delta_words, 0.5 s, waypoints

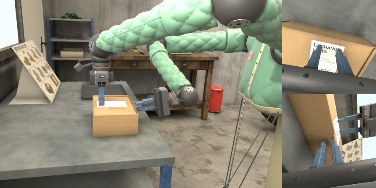R 4 322 933, -97 17 -18, -17 -98 -3, 14. L -142 295 906, 0 100 0, -19 0 98, 34. Base. Camera 1248, 1 28 96, 100 -4 0

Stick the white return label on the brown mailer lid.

R left 12 down 18 near 2 tipaway 0 L right 34 down 5 away 6 tipaway 0
